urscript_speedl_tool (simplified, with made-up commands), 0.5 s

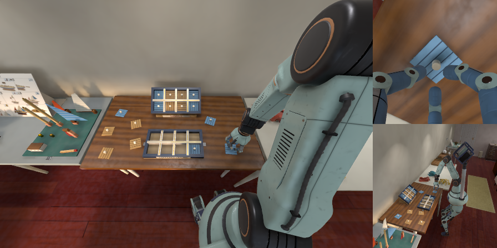R 274 652 313, 0 100 0, -15 0 99, 26, tips 0 -21 146, 18 11 146, -18 11 146. Base. Camera 713, 0 82 58, 100 0 0

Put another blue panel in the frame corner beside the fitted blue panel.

speedl(in_tool([0.001, 0.003, 0.041, 0.00, 0.00, 0.00]), a=5)
rq_move(207)
set_thumb([0.000, 0.000, 0.000])
set_index([0.000, 0.000, 0.000])
set_middle([0.000, 0.000, 0.000])
set_base([0.000, 0.000, 0.000])
